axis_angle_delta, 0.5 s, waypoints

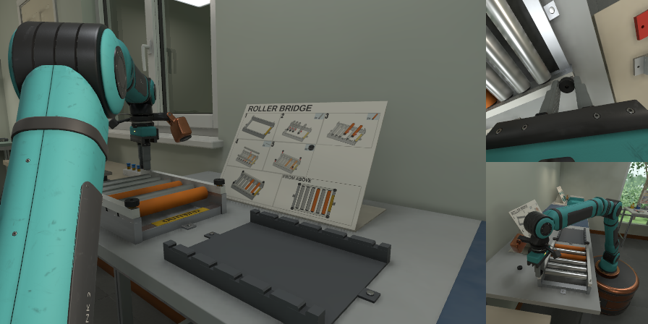R 787 457 79, 1 0 -100, 52 86 0, 26. Camera 14 -207 248, 91 39 -16, 39 -92 -1

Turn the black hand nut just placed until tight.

position: -0.1 0.0 0.0; rotation: 0.00 0.00 -1.00 36.1; gripper: 0.0
